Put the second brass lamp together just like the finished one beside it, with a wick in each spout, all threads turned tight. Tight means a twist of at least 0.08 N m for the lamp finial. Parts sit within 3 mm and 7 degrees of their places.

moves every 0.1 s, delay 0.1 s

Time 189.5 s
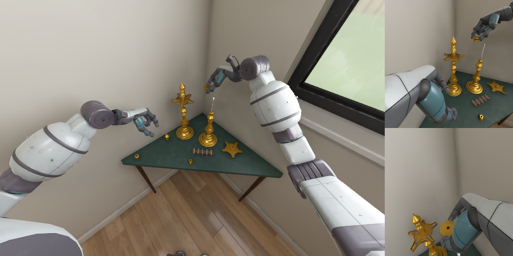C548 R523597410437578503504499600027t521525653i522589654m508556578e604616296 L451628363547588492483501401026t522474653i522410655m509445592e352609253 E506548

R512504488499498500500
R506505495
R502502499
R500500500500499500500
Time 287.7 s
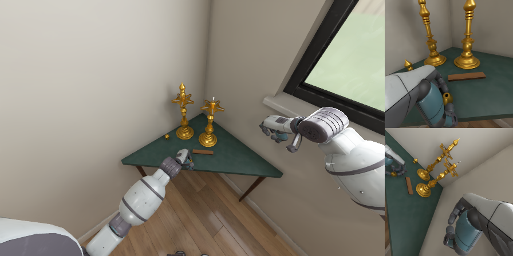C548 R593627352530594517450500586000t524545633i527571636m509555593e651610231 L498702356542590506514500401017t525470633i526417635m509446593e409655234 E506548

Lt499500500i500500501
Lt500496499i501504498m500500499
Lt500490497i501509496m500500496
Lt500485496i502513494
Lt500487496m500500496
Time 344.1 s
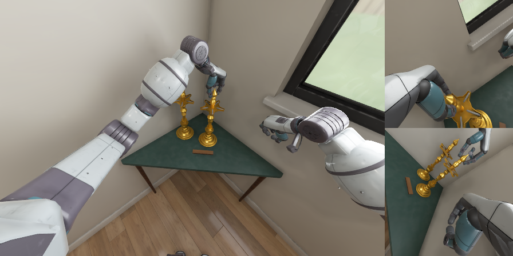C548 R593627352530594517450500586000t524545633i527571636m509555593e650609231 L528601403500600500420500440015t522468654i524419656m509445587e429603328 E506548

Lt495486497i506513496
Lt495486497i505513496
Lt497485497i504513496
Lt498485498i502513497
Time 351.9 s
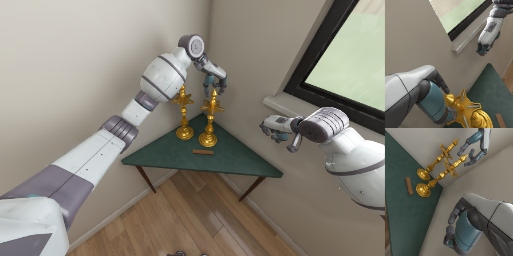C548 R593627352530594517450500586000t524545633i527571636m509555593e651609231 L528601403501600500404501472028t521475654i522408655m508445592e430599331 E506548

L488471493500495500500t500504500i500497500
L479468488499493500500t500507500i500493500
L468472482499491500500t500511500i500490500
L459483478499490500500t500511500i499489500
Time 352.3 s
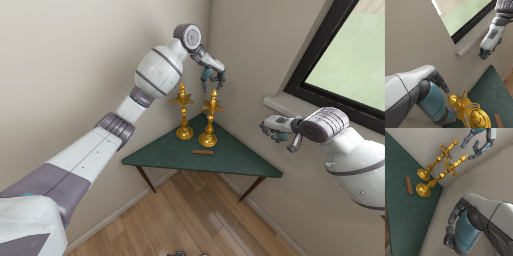C548 R593627352530594517450500586000t524545633i527571636m509555593e650609231 L523591400501600500406501466033t521478654i522405655m508445593e426596331 E506548

L455496477499489500500t500511500i499490500
L454503477499489500500
L455511477499489500500
L456516477499489500500
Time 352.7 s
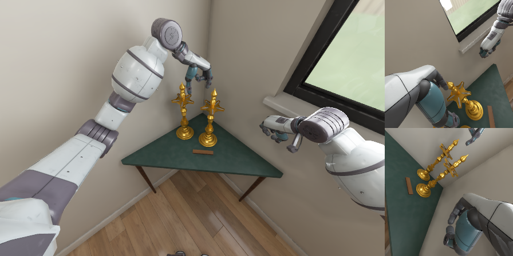C548 R593627352530594517450500586000t524545633i527571636m509555593e651609231 L505587390501600500413501451051t521491654i521393655m508445593e410600324 E506548

L458521478498489501500
L459523479498489501500
L460525480499489500500
L460527480499490500500
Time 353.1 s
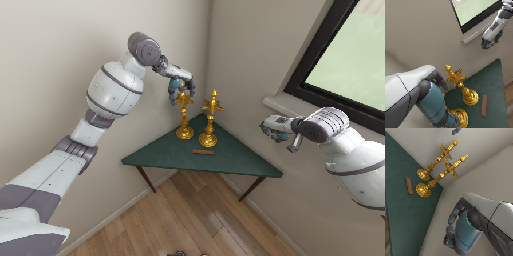C548 R593627352530594517450500586000t524545633i527571636m509555593e651609231 L486595380501600499422501437053t521492654i521392655m508445593e392607311 E506548

L461528480499490500500
L462529481499489500500
L463531481499489501500
L464532481499490501500e471508454
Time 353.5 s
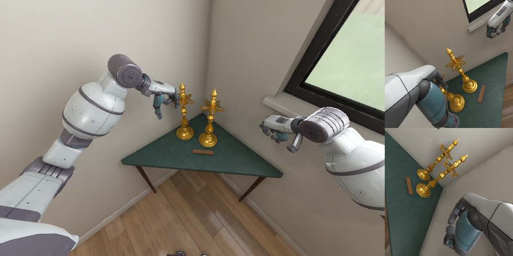C548 R593627352530594517450500586000t524545633i527571636m509555593e651609230 L469607372502600499434501425053t521492654i521392655m508445593e376613292 E506548

L465531482500490500500
L468529484500490500500
L476523488499491501500
L485514493499493501500
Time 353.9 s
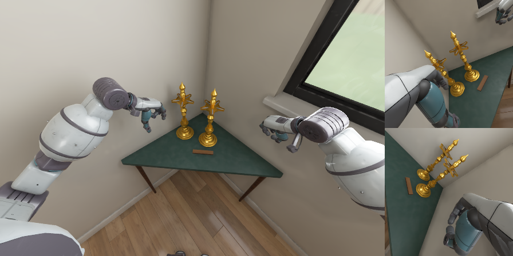C548 R593627352530594517450500586000t524545633i527571636m509555593e651609231 L454620364503600499446500416053t521492654i521392655m508445593e364615272 E506548

L493507497
L499503500500499500500
L500501500
hold
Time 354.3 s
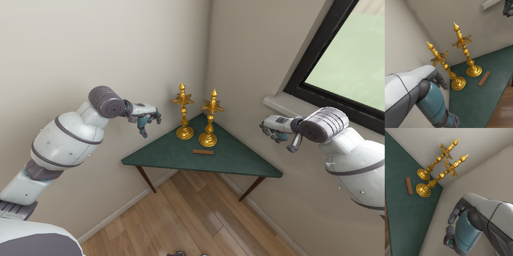C548 R593627352530594517450500586000t524545633i527571636m509555593e650609231 L450624362502600498452500413053t521492654i521392655m508445593e362616266 E506548

hold
hold
hold
hold
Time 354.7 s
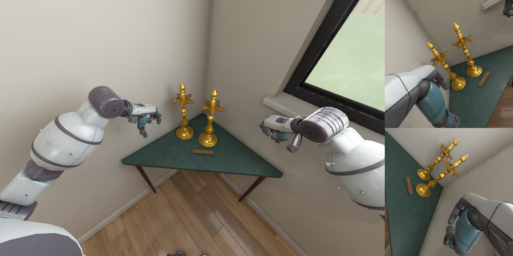C548 R593627352530594517450500586000t524545633i527571636m509555593e651609231 L450624362502600498452500412053t521492654i521392655m508445593e362616266 E506548

hold
hold
hold
hold
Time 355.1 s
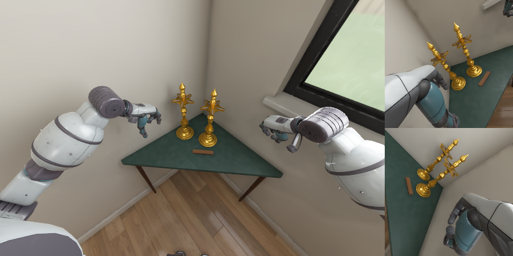C548 R593627352530594517450500586000t524545633i527571636m509555593e650609231 L450624362502600498452500413053t521492654i521392655m508445593e362616266 E506548

hold
hold
hold
hold
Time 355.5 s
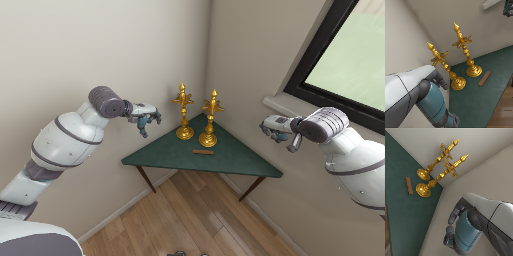C548 R593627352530594517450500586000t524545633i527571636m509555593e651609231 L450624362502600498452500413053t521492654i521392655m508445593e362616266 E506548

done
